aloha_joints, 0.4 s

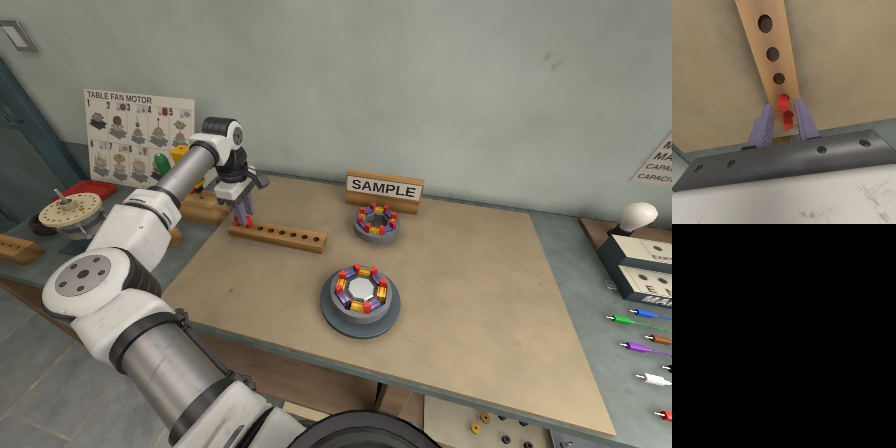R joints -75 94 85 73 88 96 92, 726 384 79, 1 1 -100, -100 1 -1, 30. Torso joints 604. Base. Head 14 43. Camera 251 20 552, 71 18 -68, 24 -97 0
[-1.305, 1.638, 1.477, 1.273, 1.542, 1.675, 1.605, 0.27, 0.604, 0.000, 0.000, 0.000, 0.245, 0.742]

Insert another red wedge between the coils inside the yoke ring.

[-1.307, 1.631, 1.482, 1.278, 1.548, 1.666, 1.603, 0.00, 0.604, 0.000, 0.000, 0.000, 0.244, 0.742]
